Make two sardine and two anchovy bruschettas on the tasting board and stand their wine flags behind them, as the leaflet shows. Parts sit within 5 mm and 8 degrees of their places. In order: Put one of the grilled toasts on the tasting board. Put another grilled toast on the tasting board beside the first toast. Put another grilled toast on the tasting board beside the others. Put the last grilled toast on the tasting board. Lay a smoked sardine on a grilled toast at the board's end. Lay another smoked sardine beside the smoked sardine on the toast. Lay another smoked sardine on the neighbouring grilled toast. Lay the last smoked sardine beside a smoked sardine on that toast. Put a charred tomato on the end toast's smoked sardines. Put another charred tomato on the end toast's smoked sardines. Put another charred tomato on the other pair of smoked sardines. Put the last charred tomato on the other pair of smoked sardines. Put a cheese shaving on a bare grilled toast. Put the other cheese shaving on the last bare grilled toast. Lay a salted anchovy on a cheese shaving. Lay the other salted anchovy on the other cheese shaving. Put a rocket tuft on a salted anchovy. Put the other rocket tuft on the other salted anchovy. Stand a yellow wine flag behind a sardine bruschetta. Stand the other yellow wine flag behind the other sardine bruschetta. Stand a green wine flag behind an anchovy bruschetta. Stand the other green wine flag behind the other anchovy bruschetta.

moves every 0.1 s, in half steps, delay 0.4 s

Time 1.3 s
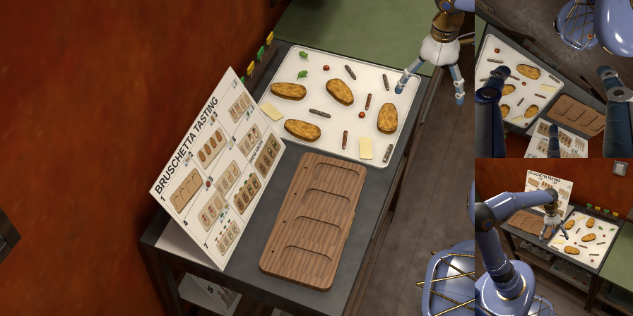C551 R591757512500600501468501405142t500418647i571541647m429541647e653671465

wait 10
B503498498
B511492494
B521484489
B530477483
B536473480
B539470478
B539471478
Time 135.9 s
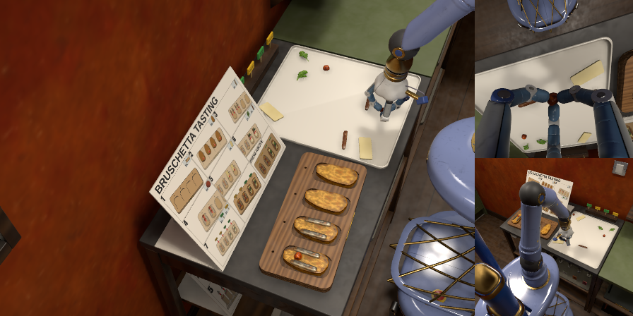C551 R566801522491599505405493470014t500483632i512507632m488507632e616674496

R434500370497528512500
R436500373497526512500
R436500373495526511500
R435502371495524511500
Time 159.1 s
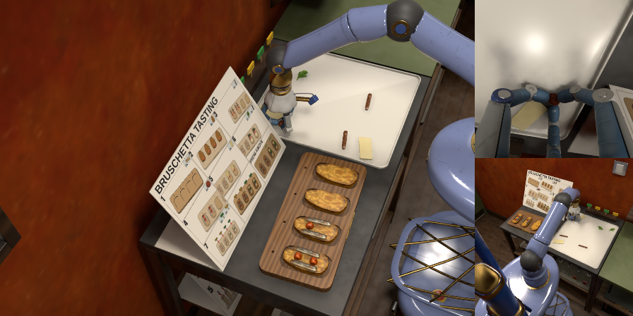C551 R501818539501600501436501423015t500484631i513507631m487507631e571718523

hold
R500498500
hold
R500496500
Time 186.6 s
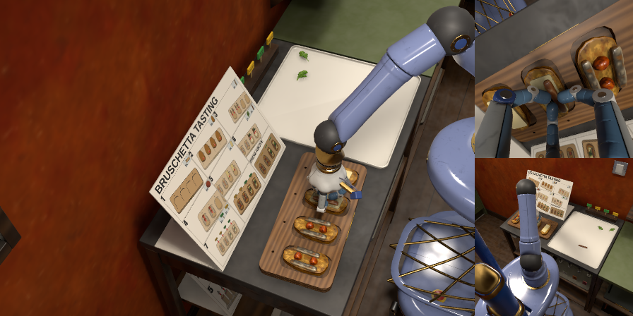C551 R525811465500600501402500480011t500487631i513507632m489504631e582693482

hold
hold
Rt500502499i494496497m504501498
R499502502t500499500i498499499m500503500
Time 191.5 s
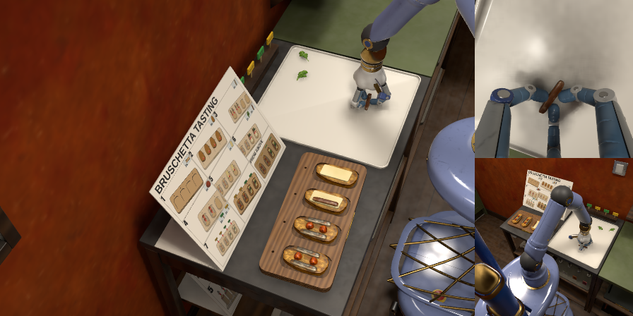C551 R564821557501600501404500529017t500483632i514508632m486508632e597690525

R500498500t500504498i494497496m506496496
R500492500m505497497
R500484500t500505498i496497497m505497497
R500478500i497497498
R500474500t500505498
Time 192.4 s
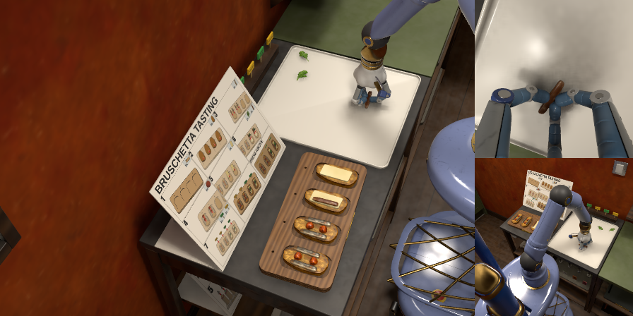C551 R564817557501600501404500529008t500484631i508507630m493507630e599688523

hold
R500480496
R497460488500506500500
R485448463500522500500
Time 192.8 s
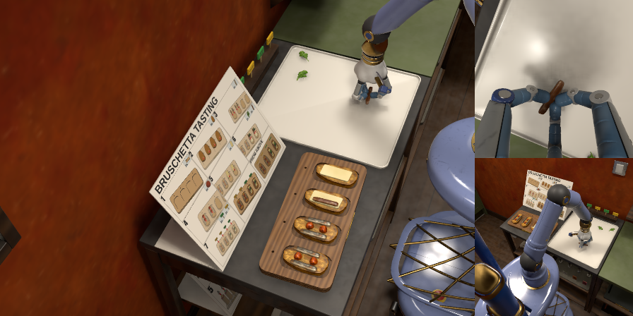C551 R564814557501600501404500529008t500485632i507507630m493507630e600687522

R472448438500540500500
R463462413498556499500
R458478400498568499500
R456490394500574500500
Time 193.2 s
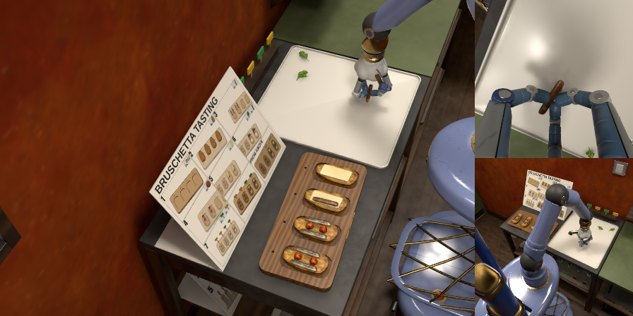C551 R563807554500600501407500536008t500485632i507507630m493507630e603683517

R457498397500576500500
R457500397497580501500
R456500399497580501500
R457500397499578502500
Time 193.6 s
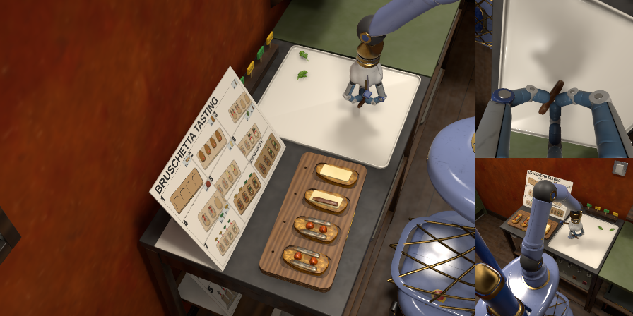C551 R555801537501600501428500569008t500485632i507507630m493507630e602680504

R456500394500576500500
R454506394500572500500
R456512394499566502500
R464526411499548502500
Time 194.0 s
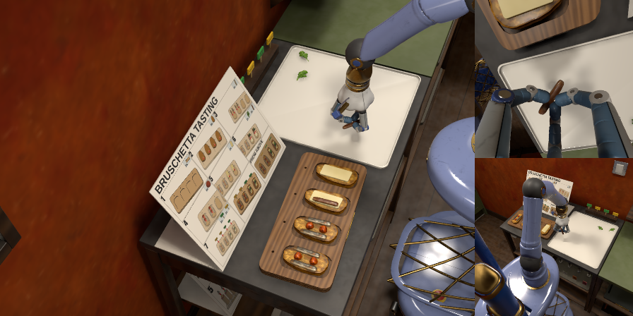C551 R546801515500600501477499597008t500485632i507507630m493507630e599681492

R473538434497530501500
R484540467497514501500
R496534490
R500518500
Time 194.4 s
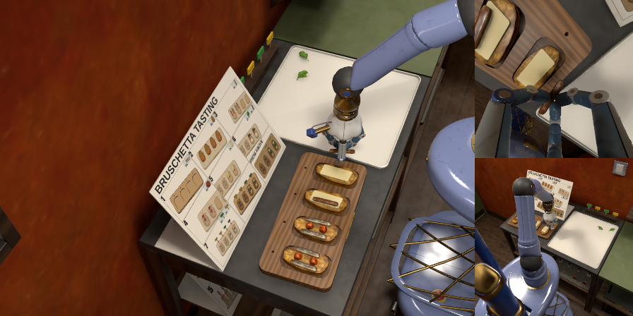C551 R536803493500600501526499597008t500485632i507507630m493507630e593685480

R502506501
hold
R500500500
hold
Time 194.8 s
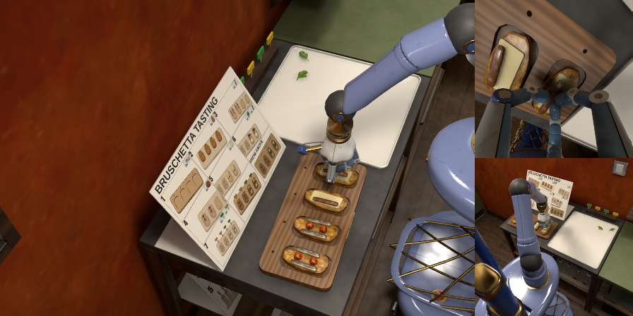C551 R533811486500600501535499594008t500485632i507507630m493507630e588689477

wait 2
R499500502t500504498i499497498m502497498
R499502502500502500500t500500499i503499500m497499500
Rt500497501i508502502m492502502
R500498500t500496501i510503502m490503502
R500488500t500496501i509504502m491503502
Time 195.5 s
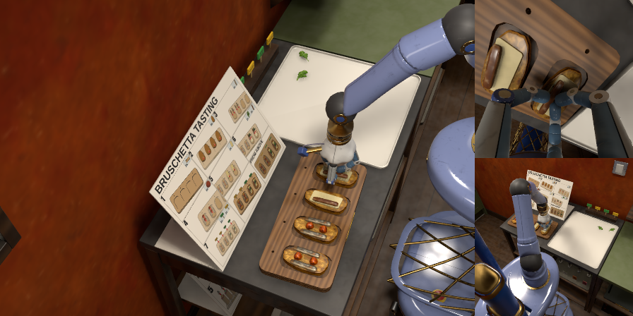C551 R533811486500600500535500594008t500485632i507507630m493507630e588689478

R498474504i504502501m496502501
R496460524t500499500
R493456552
R485464591500502500500
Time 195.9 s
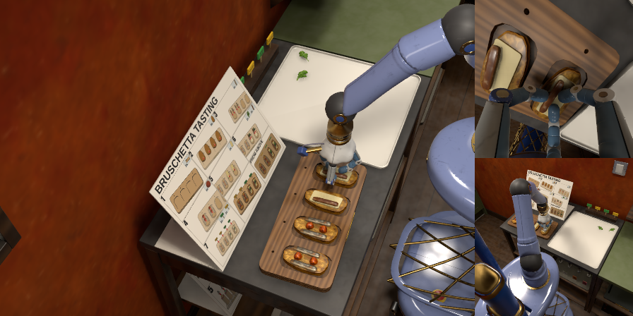C551 R533810486500600500536500593024t500480632i517510632m483510632e588688478

R481480622
R478494638
R479500643502502501500
R477502642502502501500
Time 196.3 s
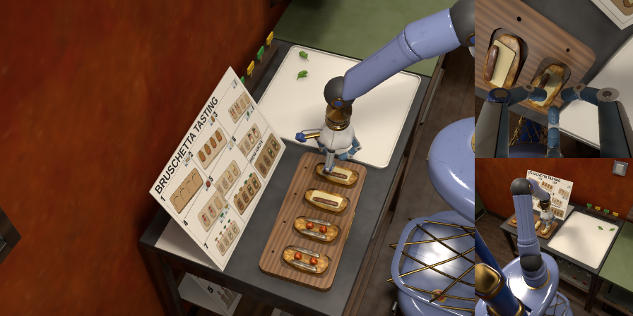C551 R531802500500600500536500593025t500480632i518510633m482510632e591686483

R479502643502502501500
R479502643500502500500
R479502643502502501500
R477504642502502501500
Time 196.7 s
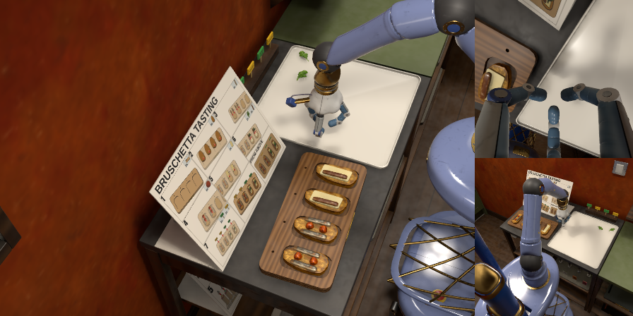C551 R527802527500600500537500593025t500480632i518510633m482510632e585690495

R478504640502502501500
R479502632
R482502620501502503500
R485502591
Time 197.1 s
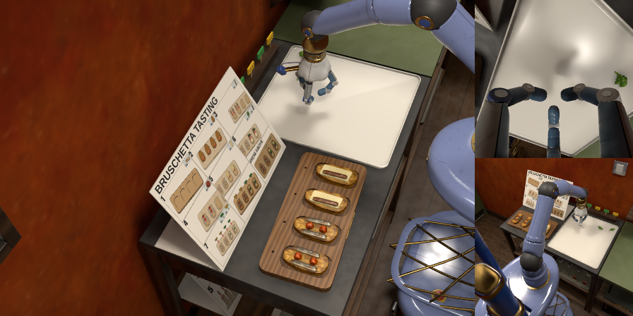C551 R523802557501600500538499592025t500480632i518510633m482510632e578701511

R491502563
R494500530
R498498510
hold
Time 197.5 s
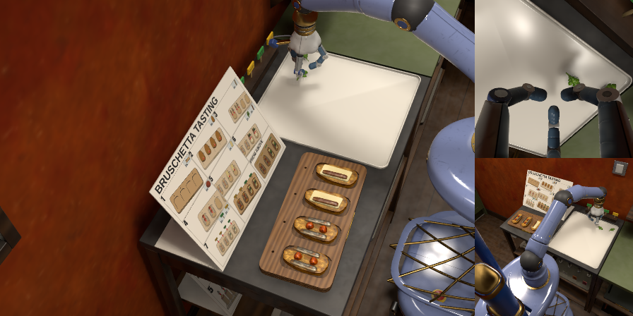C551 R519803582501600500539499592025t500480632i518510633m482510632e574715527

R498500499
hold
hold
hold
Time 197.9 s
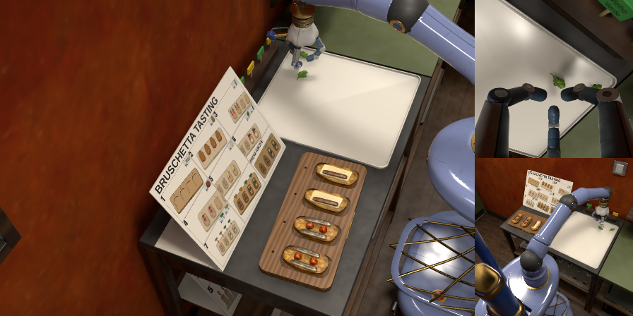C551 R519803586501600501539499592025t500480632i518510633m482510632e574718530

R500516500t500497500i502501500m498502500
R497532501t500493500i506504500m494504500
R497548501
R497554501
R498556499i502501500
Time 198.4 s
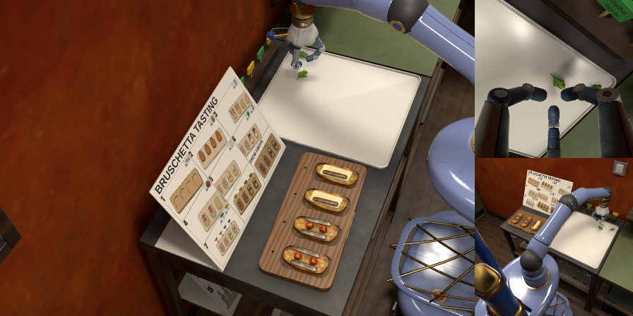C551 R518803586500600501539499592025t500480632i518510633m482510632e574719530

R498548499
R500536500
R502524501
R502512501
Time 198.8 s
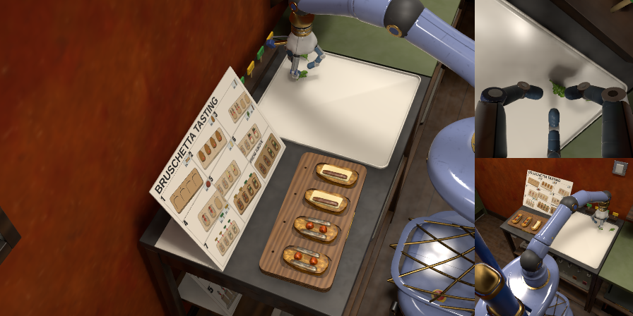C551 R518815586501600501539499592039t500473632i523514633m477514633e572724531

hold
R500502500
Rm499500501
Rt500503501i498499501m501499501
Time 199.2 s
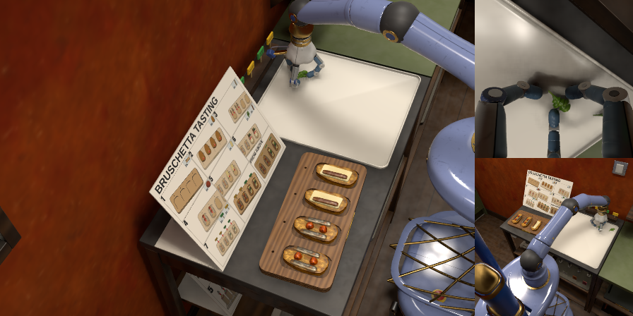C551 R518821586500600501539499592039t500473632i524514632m477514632e571727532

Rt500505501i496498501m504498501
R500504500t500505500
Ri496498500m504498500
R500506500t500503500i496497500m504497500
Ri501500500m500500501
Rt500503500i501501500m500501500
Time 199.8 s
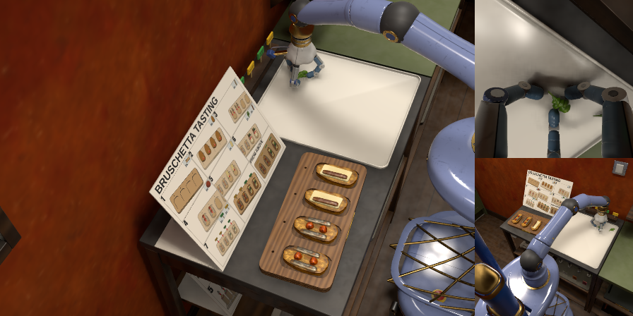C551 R518820586500600501539499592033t500476633i521512633m479512632e571727532

Rt500499499i498500499m502499499
Rt500500499i494498498m505497498
Rt500501499i493497498
hold
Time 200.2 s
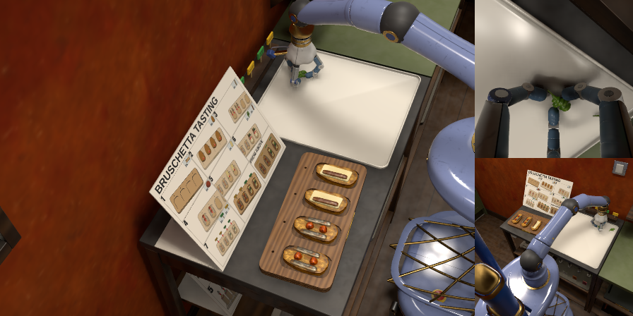C551 R518821586500600501539499592028t500480632i520511632m480511632e571727532

R501496498
R501488498i495499498
R500478500
R500474500m506498497
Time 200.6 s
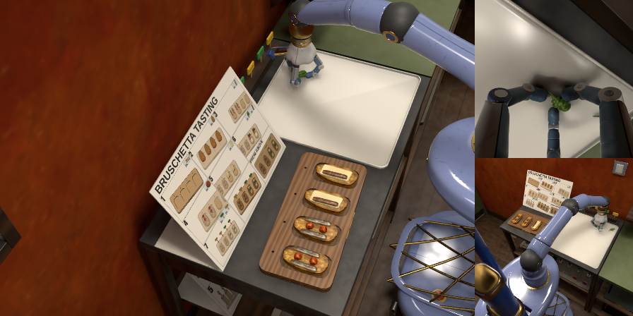C551 R518821586500600501539499592026t500481631i519509631m480511632e571727532

R500484500
R500494500
hold
hold
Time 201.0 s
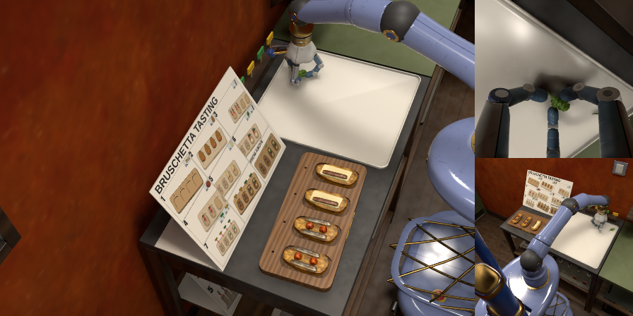C551 R518817586500600501539499592025t500481631i518509631m480510633e572725531

R501482498
R501464492500496500500
R504446476500488500500
R504440454497478501500
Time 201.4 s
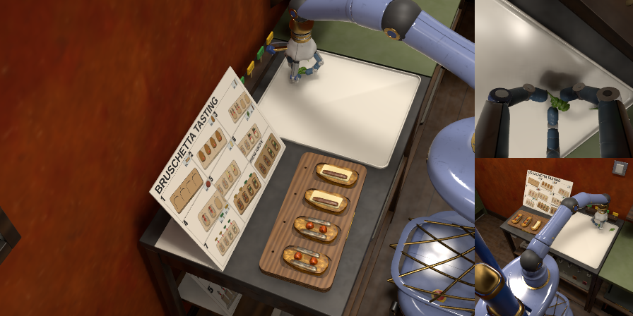C551 R518816586500600501539499592025t500481631i518509631m480510633e572725531

R508446425496470500500
R511462403496462500500
R510478389495456502500
R511490387495452502500
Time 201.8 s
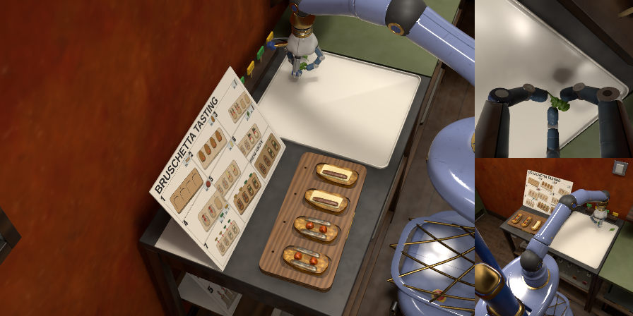C551 R519805579499600500529500596025t500481631i518509631m480510633e574716527

R513498388495450502500
R512500385494448504500
R512498390494448504500
R512498390494446504500
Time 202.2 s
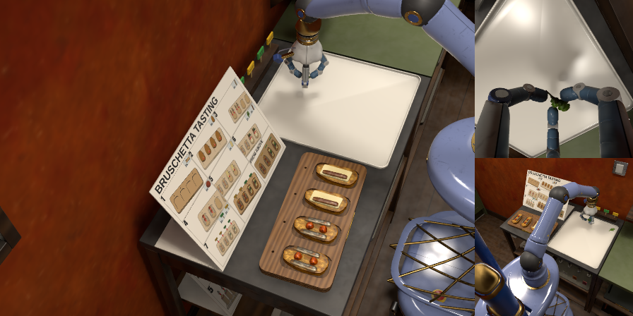C551 R520801559498600497501503600025t500481631i518509631m480510633e579701516

R511500392493448506500
R512500390495446507500
R512500390495446507500
R512500390494448508500
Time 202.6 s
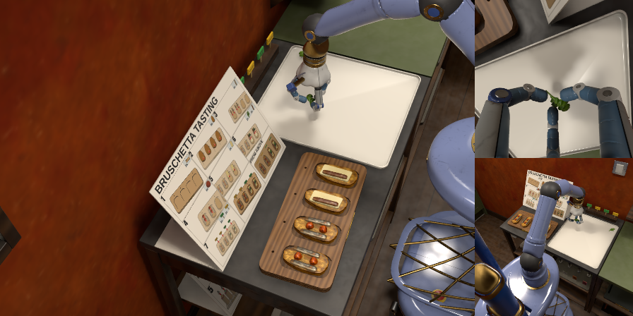C551 R522801535497600493464505593025t500481631i518509631m480510633e585693509

R511500392494450508500
R512498390496450509500
R511498387496452509500
R511502387497456507500
